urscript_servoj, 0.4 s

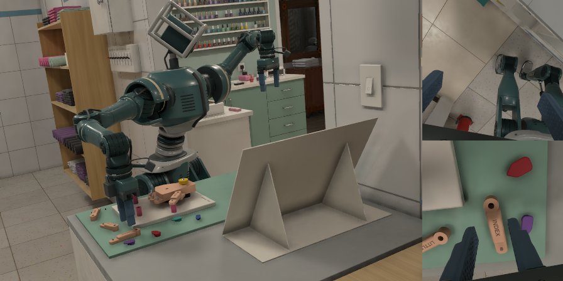R joints 60 83 -61 61 -92 88 86, 369 -669 62, 0 1 -100, 94 -33 0, 35. L joints -9 120 36 124 -51 92 -133, 307 281 278, 0 0 -100, 0 -100 0, 110. Torso joints 387. Base. Camera 1290 -1471 529, -59 78 -22, 81 58 -11
servoj([1.0412, 1.4515, -1.0565, 1.0627, -1.6085, 1.5354, 1.5025]) # right
rq_move(173) # right
servoj([-0.1590, 2.1014, 0.6351, 2.1692, -0.8937, 1.6006, -2.3176]) # left
rq_move(0) # left
set_torso([0.387])
set_base([0.000, 0.000, 0.0000])

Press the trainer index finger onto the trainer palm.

servoj([1.1240, 1.4513, -1.1623, 1.0519, -1.5958, 1.5165, 1.5038]) # right
servoj([-0.1602, 2.1017, 0.6346, 2.1702, -0.8947, 1.5994, -2.3170]) # left
set_base([0.000, 0.000, -0.0001])
